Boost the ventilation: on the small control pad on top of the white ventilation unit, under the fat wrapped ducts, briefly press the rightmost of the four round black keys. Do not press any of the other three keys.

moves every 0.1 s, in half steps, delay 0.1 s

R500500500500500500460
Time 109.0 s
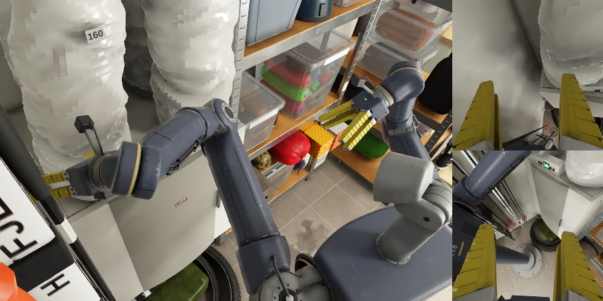C549 R582665412425558468487535593110e665703458 L422641351422553533554530579110e499649402

R492502500503498500460 L504494502501500499500
R479506498508496500460 L510486502502500496500
R458512496518494502500 L518472502504502493500
R438516492527492505460 L525460504506504492500
R424520489532488505460 L530452505506504489500
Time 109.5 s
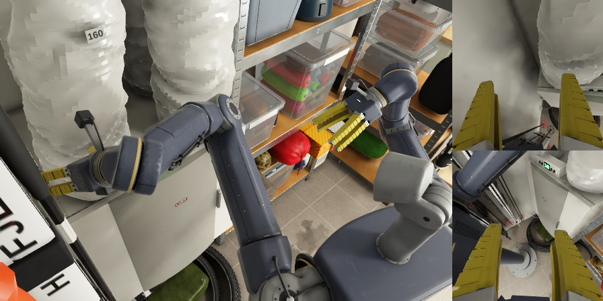C549 R576666411426560470484527595085e662701458 L425637352424554535555526579110e502644401

R417522487535486505460 L532452505508504488500
R414524487538486506470e433474508 L532452505508504488500
R416524483538486506500 L532452505508502488500
R416524483537486507500 L531452507506502489500
R416524483535486505500 L531450507506504489500
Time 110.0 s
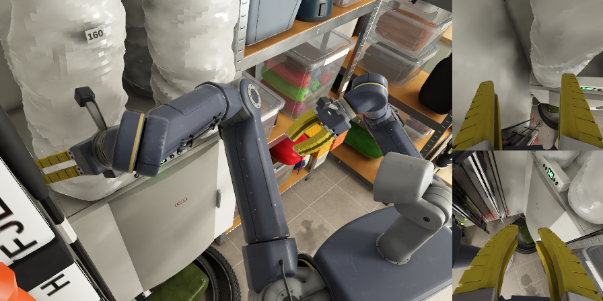C549 R555672407427565481471495596036e646694461 L433625353431560541560515579110e512628397

R416524483535486505500 L531450504509504489500
R416524483537486507500 L531452504509504489500
R417524484537486507500 L530456505508504488500
R416522486535484505500e432478492 L528458507506504489500
R414522484535484505500e431480488 L523466504504502493500
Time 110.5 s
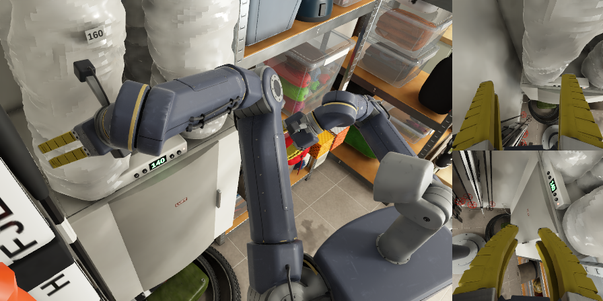C549 R533679403425566492460465584036e630687460 L441612354439564547563504577110e521614390

R414524487535484505500e433478486 L514478503504502496500
R413524488537484504500e437478485 L507488502
R414522490537484504500 L503494500501500499500
R414520493535484505500
R412518497535482505500
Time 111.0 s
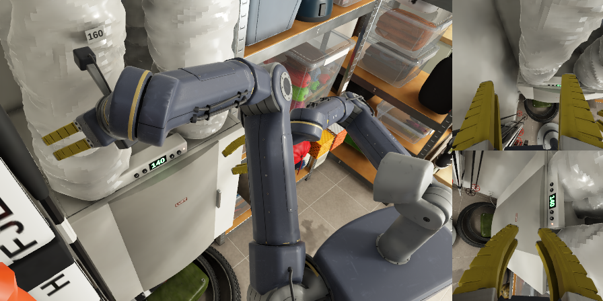C549 R511685400424565501450440562036e612681457 L443608355441564549564500577110e525609387

R412518503535482505500
R412516508535484505500
R412514514534482504500
R413514518534482504500
R420510526534484504500
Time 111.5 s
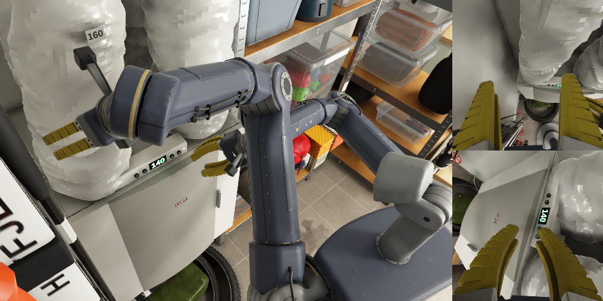C549 R488689402421561508444424533036e599676451 L443608355441564549564500577110e525609387

R428506529531484504500e468500483
R445502526523488504500
R462504521515492502500
R480500513510496502500
hold
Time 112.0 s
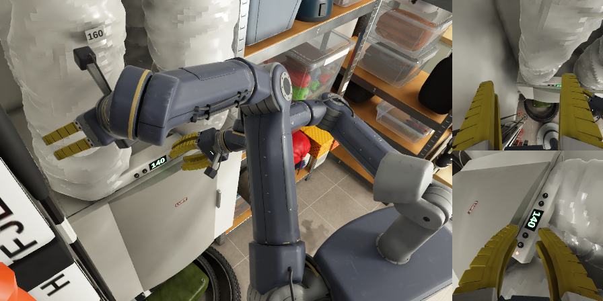C549 R473691408419558512443418510036e591675448 L443608355441564549564500577110e525609387

hold
hold
R499500501
R497502506
R496504507
R494504508
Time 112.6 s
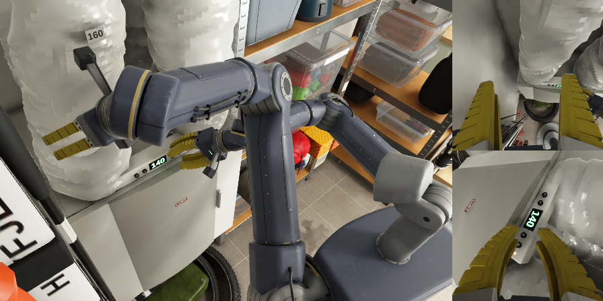C549 R473691408419557512444418509036e591675447 L443608355441564549564500577110e525609387

R494502508
R494502508
R494502508
R494502508
R493502510
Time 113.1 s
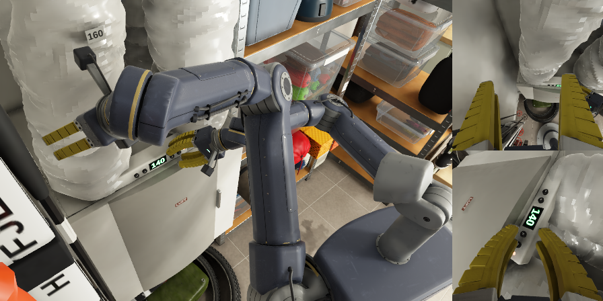C549 R471692410419557512444418509036e591676447 L443608355441564549564500577110e525609387

R494500508
R493500507
R493500507
R493500507
R496500507
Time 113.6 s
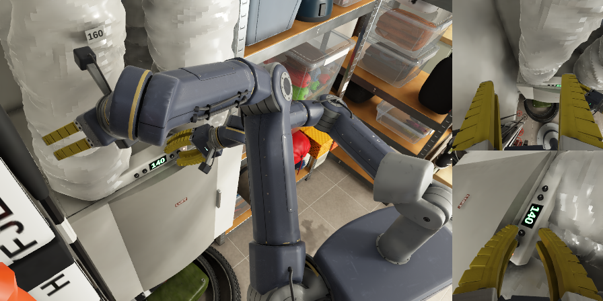C549 R469692413419557512444418509036e591677447 L443608355441564549564500577110e525609387

R496500507
R493500510
R500500500500500500500
R500500500501500501500
hold
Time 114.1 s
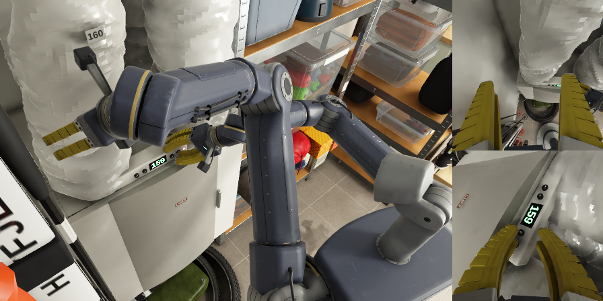C549 R469692413419558512443418510036e590676447 L444608355441564549564500577110e525609387

hold
hold
hold
R509500492
R516500482
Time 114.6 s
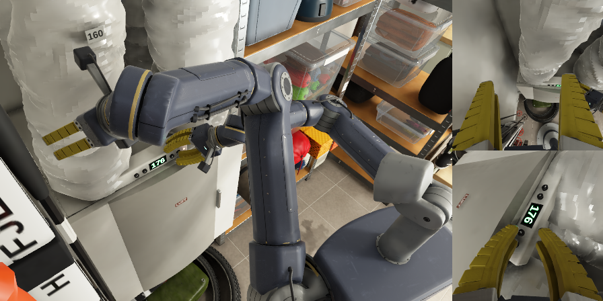C549 R469692413419557512444418509036e590677447 L444608355441564549564500577110e525609387

R521500478
R518500478
R510500488
hold
hold
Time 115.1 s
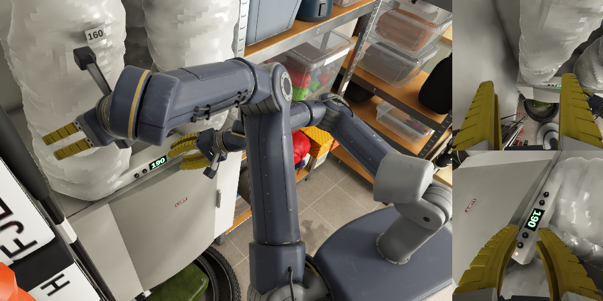C549 R473692408419557512444418509036e592676448 L443608355441564549564500577110e525609387

R519498482
R541496465500500500540
R568492450500500500540
R584490446500500500540
R591486448500498500540
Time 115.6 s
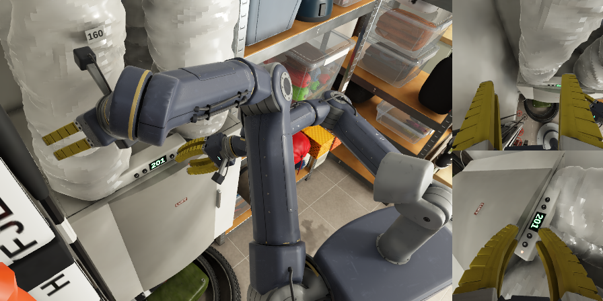C549 R481691402419557513444418509036e594673449 L443608355441564549564500577110e525609387

R588486454500498500540
R573488464500500497540e524476508
R553490475500500497540
R529496487499500499539
R510498496
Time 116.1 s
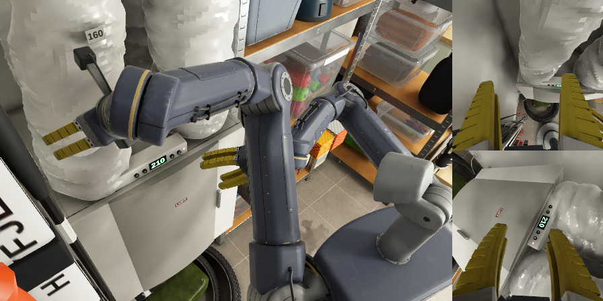C549 R501688392418557512444418508077e601667452 L443608355441564549564500577110e525609387

hold
R499500499
hold
hold
hold
